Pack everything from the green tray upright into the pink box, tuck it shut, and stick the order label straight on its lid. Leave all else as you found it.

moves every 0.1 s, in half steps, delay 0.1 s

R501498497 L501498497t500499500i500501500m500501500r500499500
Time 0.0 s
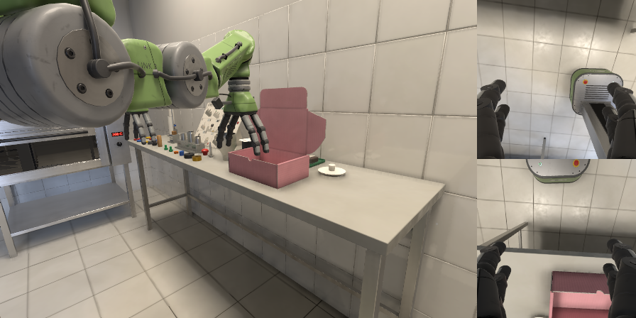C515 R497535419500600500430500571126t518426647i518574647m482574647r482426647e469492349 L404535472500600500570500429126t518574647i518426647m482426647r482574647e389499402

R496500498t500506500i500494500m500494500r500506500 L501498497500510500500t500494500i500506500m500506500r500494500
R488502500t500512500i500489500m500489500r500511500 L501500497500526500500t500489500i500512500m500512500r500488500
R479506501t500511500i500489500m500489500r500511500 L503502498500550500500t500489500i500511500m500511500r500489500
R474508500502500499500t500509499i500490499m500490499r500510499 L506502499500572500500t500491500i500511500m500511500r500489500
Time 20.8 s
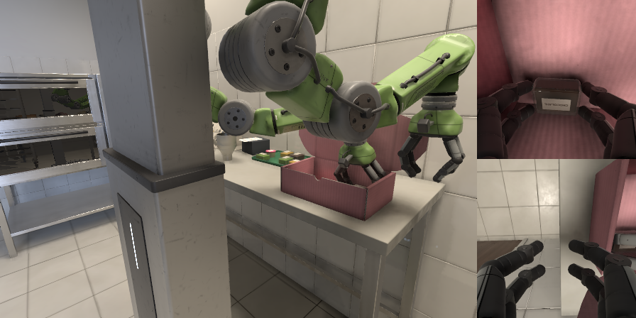C515 R607549387502600503437500577032t518476646i518524646m482524647r482476646e538508355 L585571421523597510437507577062t518540646i518461646m482461646r482539647e494515422

Lt500507500i500493500m500493500r500507500
hold
hold
Li500498500m500498500
L497486500
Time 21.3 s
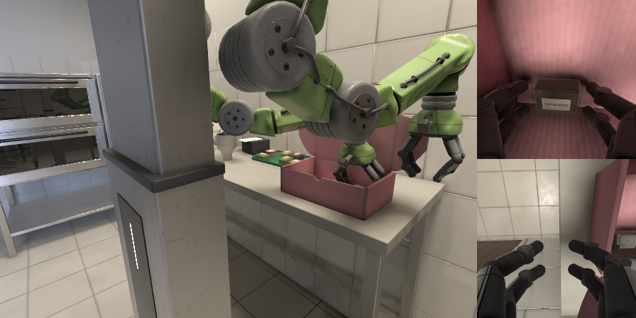C515 R607549388502600503437500577032t518476646i518524646m482524647r482476646e538508355 L585571421523597510437507577075t518546646i518455646m482455646r482545647e494515422

L496462498
L492436497
L485422497
L467422510500494500500
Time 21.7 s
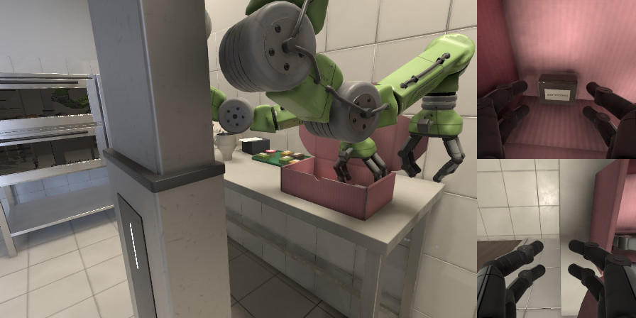C515 R607549388502600503437500577032t518476646i518524646m482524647r482476646e538508355 L584562421523597510437507577075t518546646i518454647m482455647r482546647e494512422

L441432529500486500500
L418450549498476501500
L404466563498470501500
L401480572500468503500
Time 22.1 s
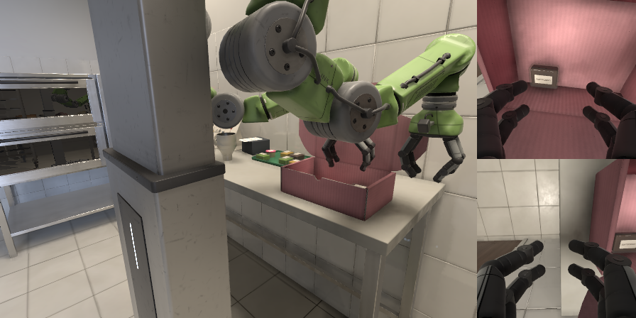C515 R607549387502600503437499577032t518476646i518524646m482524647r482476646e538508355 L572550427522597512428508569075t518546646i518454647m482454647r482546647e481510425

L400490577500468503500
L406496583500466503500
L409498588500460503500
L416502593501458502500
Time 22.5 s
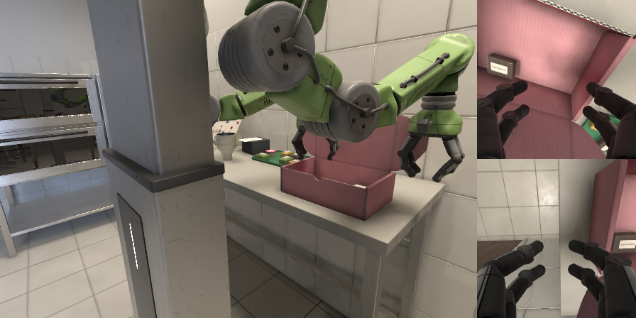C515 R607549388502600503437500577032t518476646i518524646m482524647r482476646e538508355 L553548444519597516414508551075t518546646i518454647m482454647r482546647e466509426

L419506596501458502500
L428510601501458502500
L439510607500456503500
L457512616500454503500
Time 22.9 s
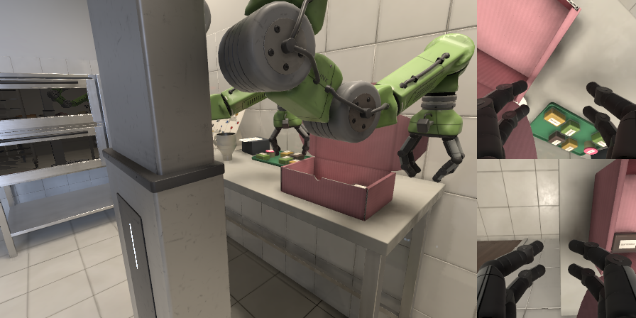C515 R607549388502600503437500577032t518476646i518524646m482524647r482476646e538508355 L537549464513597520403508524075t518546646i518454647m482454647r482546647e461508424

L474514620501452502500
L492516623501452502500
L507516623500454500500
L520514622502456499500
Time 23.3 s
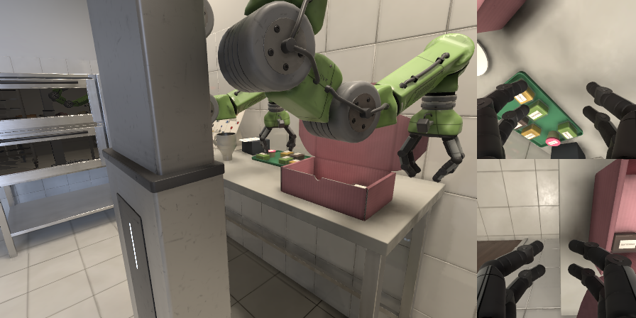C515 R607549388503600503437500577032t518476646i518524646m482524647r482476646e538508355 L533552488505598522401507491075t518546646i518454647m482454647r482546647e472508432

L529514620503454500500
L536514619503456500500
L542514617502460499500
L549514613502462499500
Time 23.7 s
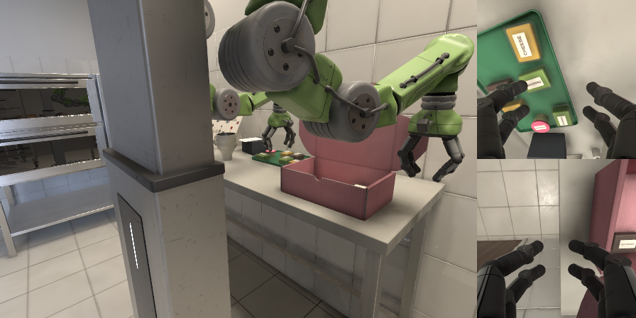C515 R607549388503600503437500577032t518476646i518524646m482524647r482476646e538508355 L540555513497598522408506461075t518546646i518454647m482454647r482546647e488505449

L555514611502462499500
L554516604503462497500
L551516591503466497500
L537518565503476497500
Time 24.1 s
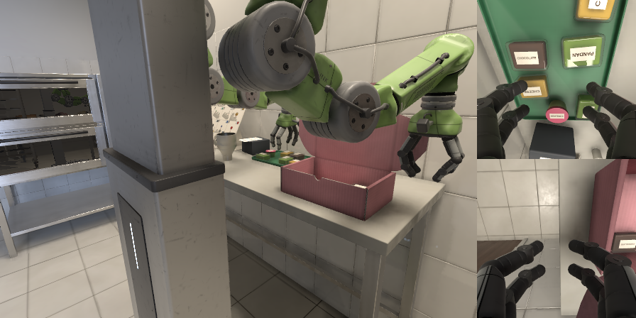C515 R607549388503600503437500577032t518476646i518524646m482524647r482476646e538508354 L550559534492598520422506438075t518546646i518454647m482454647r482546647e504495468

L521522537
L506522513
L500510503
hold
